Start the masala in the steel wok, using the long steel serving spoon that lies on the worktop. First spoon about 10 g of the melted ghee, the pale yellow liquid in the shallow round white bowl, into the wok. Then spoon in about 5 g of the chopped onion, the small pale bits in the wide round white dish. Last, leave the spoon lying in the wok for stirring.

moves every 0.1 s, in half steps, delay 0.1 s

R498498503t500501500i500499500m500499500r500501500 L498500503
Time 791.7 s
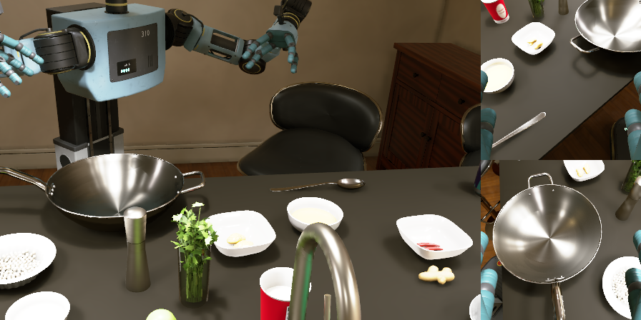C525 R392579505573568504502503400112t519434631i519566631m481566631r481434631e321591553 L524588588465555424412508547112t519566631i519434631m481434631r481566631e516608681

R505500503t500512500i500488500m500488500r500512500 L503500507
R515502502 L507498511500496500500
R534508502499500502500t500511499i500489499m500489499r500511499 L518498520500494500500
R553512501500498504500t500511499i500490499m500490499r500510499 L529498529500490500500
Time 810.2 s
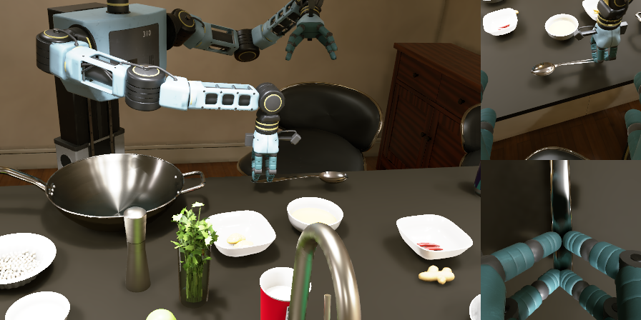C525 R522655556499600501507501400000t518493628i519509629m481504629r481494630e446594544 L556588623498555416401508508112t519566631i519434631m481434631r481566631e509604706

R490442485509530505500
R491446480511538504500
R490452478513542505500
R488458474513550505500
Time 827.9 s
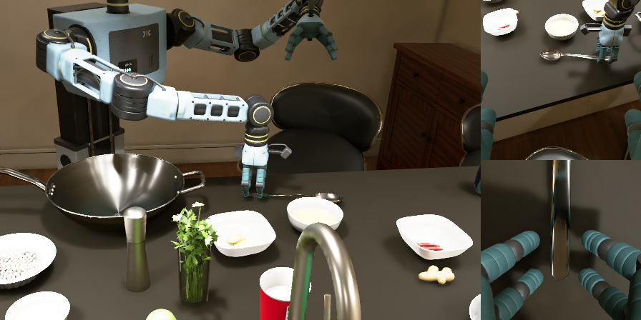C525 R518663549505600500486500401032t518476631i519524631m481524631r481476631e440598535 L556588623498555416401508508112t519566631i519434631m481434631r481566631e509604706

R549486492494504459500
R560488489494504452500
R563492489493504449500
R557498490495504455500
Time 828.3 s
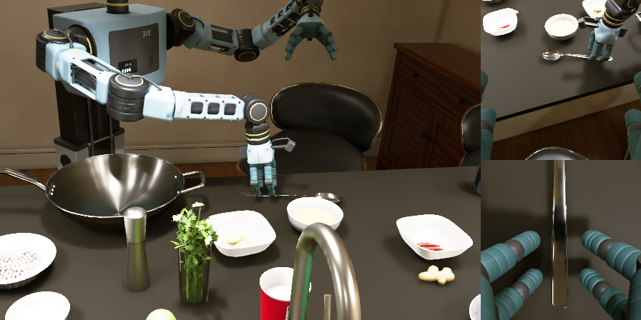C525 R527661547527596495484500401032t518476631i519524631m481524631r481476631e438598532 L556587623498555416401508508112t519566631i519434631m481434631r481566631e509604706

R545504492497504463500
R528508496498502476500
R513510498
R503508499500500493500
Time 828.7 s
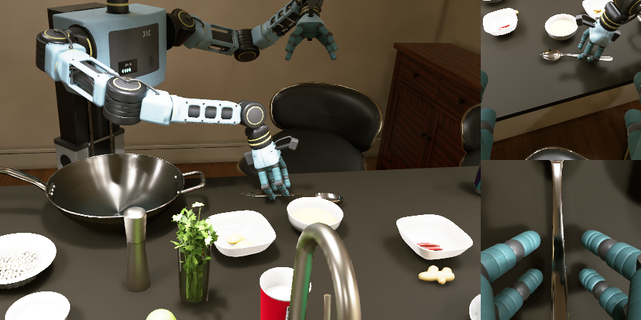C525 R534662546542590493483501402032t518476631i519524631m481524631r481476631e437600531 L556588623498555416401508508112t519566631i519434631m481434631r481566631e509604706

hold
hold
hold
hold
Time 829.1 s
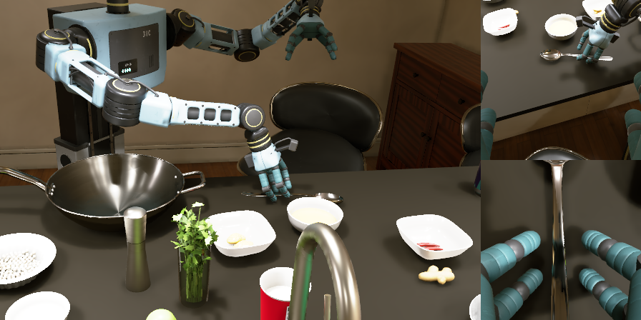C525 R534662546543590493483501402032t518476631i519524631m481524631r481476631e437600531 L556588623498555416401508508112t519566631i519434631m481434631r481566631e509604706

hold
hold
hold
hold
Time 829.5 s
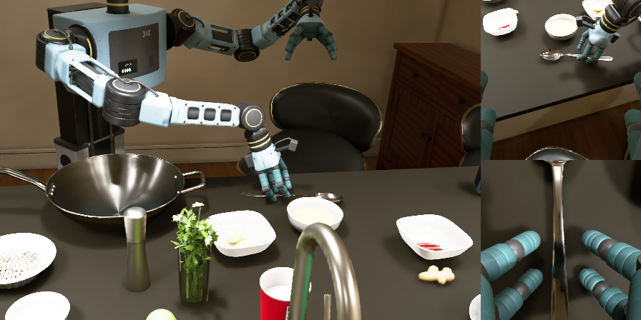C525 R534662546543590493483501402032t518476631i519524631m481524631r481476631e437600531 L556588623498555416401508508112t519566631i519434631m481434631r481566631e509604706

hold
hold
hold
hold
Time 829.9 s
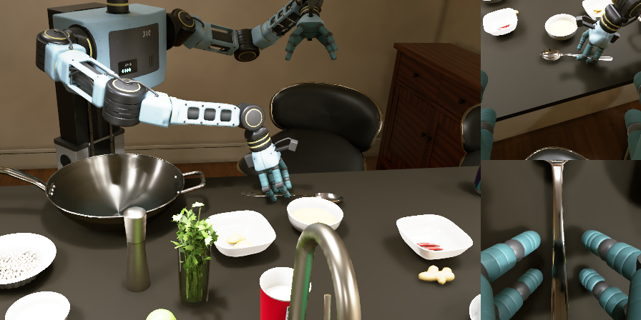C525 R534662546543590493483501402032t518476631i519524631m481524631r481476631e437600531 L556588623498555416401508508112t519566631i519434631m481434631r481566631e509604706

hold
hold
R504500500
R512500500
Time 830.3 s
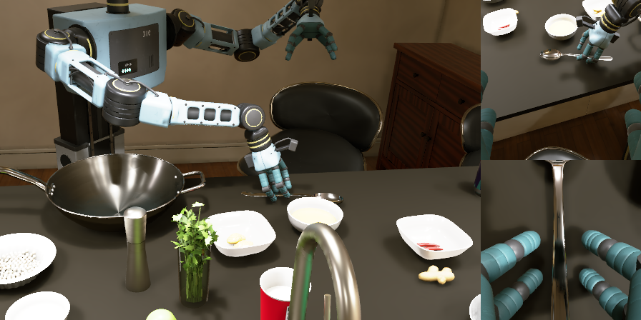C525 R534662546543590493483501402032t518476631i519524631m481524631r481476631e437600531 L556588623498555416401508508112t519566631i519434631m481434631r481566631e509604706

R516502500500498500500
R516502500
hold
hold
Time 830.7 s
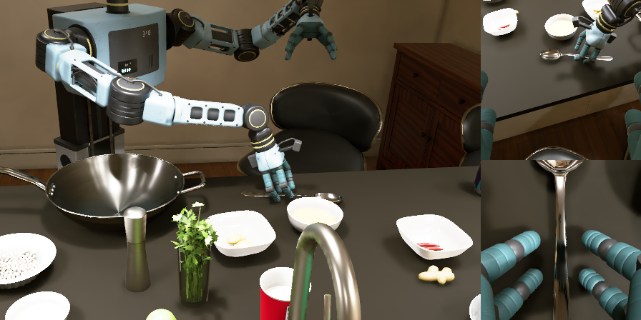C525 R537663546543590493483500401032t518476631i519524631m481524631r481476631e439600534 L556587623498555416401508508112t519566631i519434631m481434631r481566631e509604706

R501500498m500501501
Rt500504501i500496501m500496501r500504501
Rt500504500r500504500
Rt500505500i500496500m500495500r500505500
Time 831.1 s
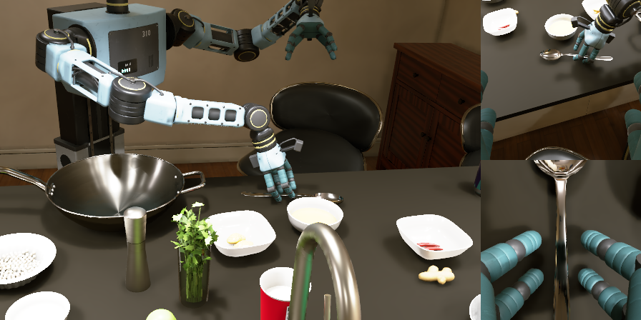C525 R538662546543590493483500401027t518479631i519522631m481522631r481478631e439600535 L556587623498555416401508508112t519566631i519434631m481434631r481566631e509604706

R497502501t500505500i500495500m500494500r500505500
Rt500505500i500494500r500505500
Rt500505500m500494500r500505500
Rt500505500i500495500m500494499r500505500
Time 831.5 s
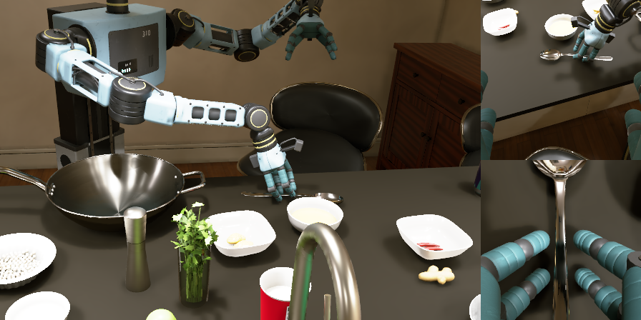C525 R538662546543590493484500401015t518485631i519516631m481520632r481484631e439600535 L556587623498555416401508508112t519566631i519434631m481434631r481566631e509604706

Rt500505500i500494500m500493499r500505500
Rt500505500m500493499r500505500
Rt500505500i500495500r500505500
Rt500505500i500494500m500495500r500505500
